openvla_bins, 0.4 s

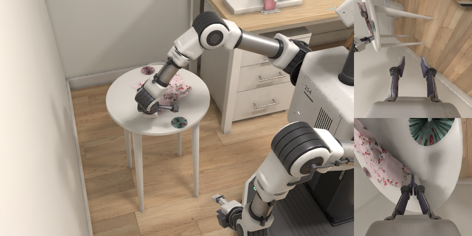R -95 -14 1483, 3 24 97, -6 97 -24, 1. L 137 284 1203, -30 -5 95, 32 94 15, 40. Camera 1662, 0 -72 -70

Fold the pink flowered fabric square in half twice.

127 128 129 128 128 128 0 128 128 128 128 128 128 106
